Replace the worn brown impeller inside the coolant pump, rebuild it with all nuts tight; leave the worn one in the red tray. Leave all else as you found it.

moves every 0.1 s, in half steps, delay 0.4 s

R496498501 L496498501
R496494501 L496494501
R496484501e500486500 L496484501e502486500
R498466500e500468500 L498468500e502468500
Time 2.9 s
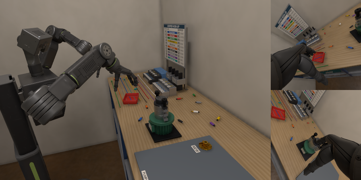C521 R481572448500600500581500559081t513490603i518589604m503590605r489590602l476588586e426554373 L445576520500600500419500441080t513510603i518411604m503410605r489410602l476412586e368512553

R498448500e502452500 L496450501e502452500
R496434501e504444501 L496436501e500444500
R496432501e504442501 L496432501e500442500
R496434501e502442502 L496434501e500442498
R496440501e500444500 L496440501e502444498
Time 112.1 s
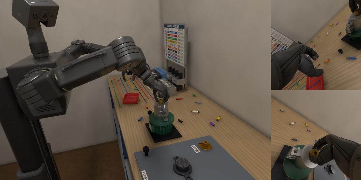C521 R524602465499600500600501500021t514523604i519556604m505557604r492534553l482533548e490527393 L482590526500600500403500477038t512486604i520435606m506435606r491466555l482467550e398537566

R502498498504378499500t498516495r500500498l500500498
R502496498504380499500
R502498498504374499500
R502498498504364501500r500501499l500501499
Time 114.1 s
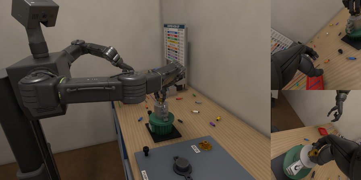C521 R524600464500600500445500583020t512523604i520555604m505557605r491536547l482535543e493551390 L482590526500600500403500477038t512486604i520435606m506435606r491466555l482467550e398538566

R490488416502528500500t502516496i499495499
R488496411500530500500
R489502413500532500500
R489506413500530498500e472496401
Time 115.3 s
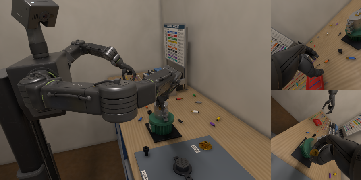C521 R521600434503600500483500598020t512523604i520555605m505557605r491536547l482535543e483547350 L482590525500600500403500477038t512486604i520435606m506435606r491466555l482467550e398538566

R494580471500530498500
R493582475502530498500e489518486
R494582479502530498500e495518495
R495582483502530498500
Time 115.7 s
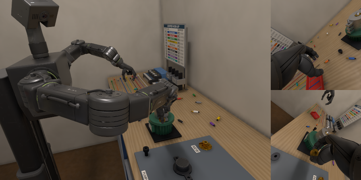C521 R520609426504600500498500600020t512523604i520555605m505557605r491536547l482535543e480550344 L482590525500600500403500477038t512486604i520435606m506435606r491466555l482467550e398538566

R495582487500532498500
R496582491500530498500
R496580493500526498500
R497572496502520498500
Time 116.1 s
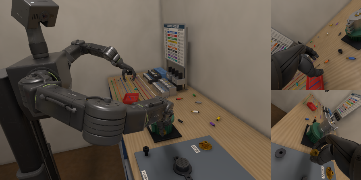C521 R520623422504600499515500599020t512523604i520555605m505557605r491536547l482535543e478553341 L482590525500600500403500477038t512486604i520435606m506435606r491466555l482467550e398538566

R497556496
R498538498500506498500
hold
hold
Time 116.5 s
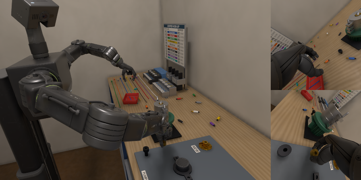C521 R519637420505600498532500595020t512523604i520555605m505557605r491536547l482535543e478557342 L482590525500600500403500477038t512486604i520435606m506435606r491466555l482467550e398538566

hold
R498500498
hold
hold
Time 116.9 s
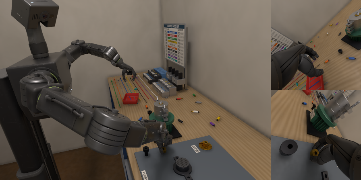C521 R519644420505600498537500593020t512523604i520555605m505557605r491536547l482535543e478561344 L482590525500600500403500477038t512486604i520435606m506435606r491466555l482467550e398538566

R498498498t500509498i499497499m500494498
R498494498t500501500i500499500m500499500
R498486498t500499500i500501500m500501500
R498472500502502500500t500499500i500502500m500502500
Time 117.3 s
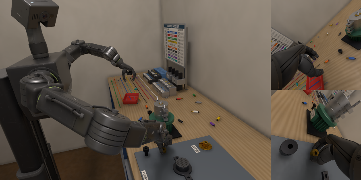C521 R519645420505600498537500593020t512523604i520555605m505557605r491536547l482535543e478562344 L482590525500600500403500477038t512486604i520435606m506435606r491466555l482467550e398538566

R498448500502508500500t500499500i500502500m500502500
R498422502502516500500t500498500i500503500m500502500
R499396506500528502500t500492500i500508501m500507500r500499502l500500501e489460476
R499380515500540502500t501487500i500514501m500512500r500498505l500498504e492460481
R500368522502546502500t501483500i500517500m500516500r500500504l500499503e498460492
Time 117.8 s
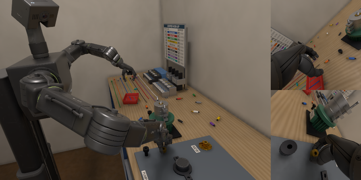C521 R519642420505600498537500593024t512521605i520557605m505559605r491536547l482535543e477560342 L482590525500600500403500477038t512486604i520435606m506435606r491466555l482467550e398538566

R502366530502550502500t500482500i500518500m500517500r500500503l501499505e507458505
R504368542502550502500t500482499i500515500m500518500
R505376556502550502500t500487498i500510499r500500502l501499503
R505390578503550504500i500506498
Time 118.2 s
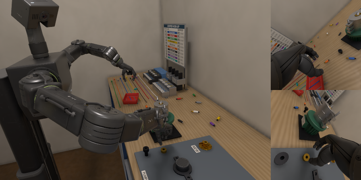C521 R519628421505600498549499587039t512514605i520565606m505566605r491535549l481534544e476556339 L482590525500600500403500477038t512486604i520435606m506435606r491466555l482467550e398538566

R507408597503550504500r500500502l500500501
R510436614502552502500l500500501
R511462626502550502500t500499500i500501500e557474646
R510484633502550502500r500500501e548462662
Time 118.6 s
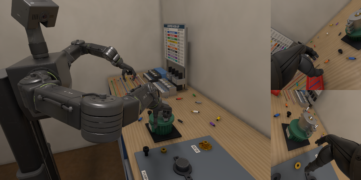C521 R520607427503600498571499570081t512493604i520586605m505588606r491535552l482533549e478549341 L482590525500600500403500477038t512486604i520435606m506435606r491466555l482467550e398538566

R507500627502546502500e532448663
R506520601502538500500r500499501e518460635
R504540571502526498500e508478602
R501558536502514498500e504504562
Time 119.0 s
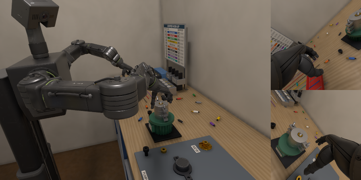C521 R523595447500600499590500544081t512489603i520589604m505589606r491535554l482533550e489543365 L482590525500600500403500477038t512486604i520435606m506435606r491466555l482467550e398539565

R501568514t500503501i500494501m500498500e503522538
R500560500t500508501i500488501m500492499e503530516
R500544498t500512501i500487501m500489500e502524512
R499526496t500511500i500495500m500488500
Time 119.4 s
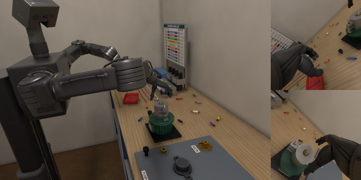C521 R524598464500600500597501524081t512489603i520589604m505589606r491534555l482533550e492538384 L482590526500600500403500477038t512486604i520435606m506435606r491466555l482467550e398538566

Rt500505502m500500501
R497504496500500500500t501516502i499492501m500497500r500500498l500500498
Rt501528502i499486502m500491500l501500498
Rt501528500i499485501m500489499r500500497
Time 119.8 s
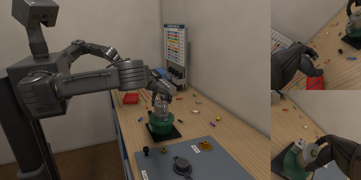C521 R524607465500600500597500523071t512497604i520580605m505581605r491534555l482533550e493541386 L482590525500600500403500477038t512486604i520435606m506435606r491466555l482467550e398538566

R500502498t501527499i499482501m500487499l501500498
Rr500500498
Rr500500498l500500498
R500496498r500500498l500500498
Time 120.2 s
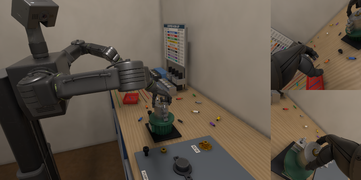C521 R524608465500600500597500523070t512499605i520581605m505581606r491534554l482533549e493542386 L482590526500600500403500477038t512486604i520435606m506435606r491466555l482467550e398538566

R500490498
R500478498r500500498l500501498
R499462496
R497442496
R495432497r500501499l500501499
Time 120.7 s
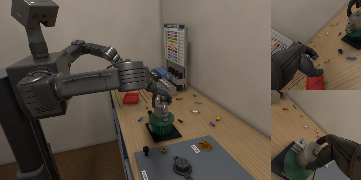C521 R524608465500600500597500523069t512499605i520580605m506580605r492533550l482533545e493542386 L482590526500600500403500477038t512486604i520435606m506435606r491466555l482467550e398538566

R495438497
R498452498
R500470498
R500484498t502528499r500501499l500501499e498490502
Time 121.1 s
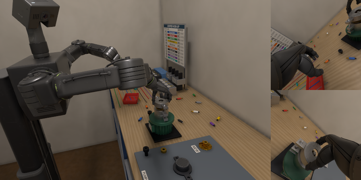C521 R524601465500600500597500523069t512499605i520580605m506580605r492534549l482534544e492538385 L482590526500600500403500477038t512486604i520435606m506435606r491466555l482467550e398538566

Re498492502
hold
hold
hold
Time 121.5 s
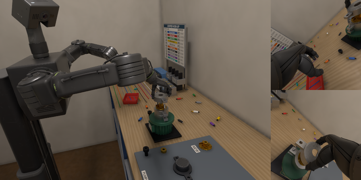C521 R524595465500600500597500523069t512499605i520580605m506580605r492535548l482535543e492535385 L482590526500600500403500477038t512486604i520435606m506435606r491466555l482467550e398538566

R496490489e499492494
R494484479e495476487
R489482453e493468463
R484484428e490472437
R480488398e484478407
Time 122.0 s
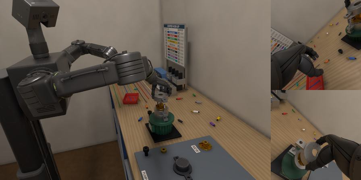C521 R524595465500600500597500523069t512499605i520580605m506580605r492535547l481536543e492535385 L482590526500600500403500477038t512486604i520435606m506435606r491466555l482467550e398538566

R476492376e476486387
R473496363e467496374
R472498359e458504368
R472504357e447512366
